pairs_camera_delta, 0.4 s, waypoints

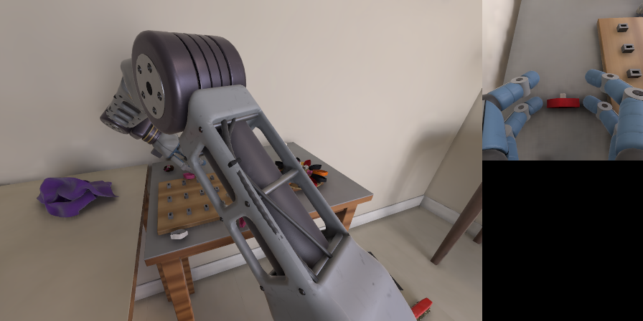R -152 2 665, 66 48 57, 36 46 -81, 54, tips 18 -35 147, 18 35 147, -18 34 147, -18 -35 147. Base. Head -19 28. Camera 344, 0 -88 -47

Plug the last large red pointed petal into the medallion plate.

position x=+0 y=+4 z=+2 rotation rx=+0.0 ry=-0.1 rz=+0.1 grip=-9 thumb thumb_x=+0 thumb_y=+5 thumb_z=+0 index index_x=+0 index_y=-5 index_z=+0 middle middle_x=+0 middle_y=-5 middle_z=+0 ring ring_x=+0 ring_y=+5 ring_z=+0 | base forward=+0 left=+0 turn_left=+0.0
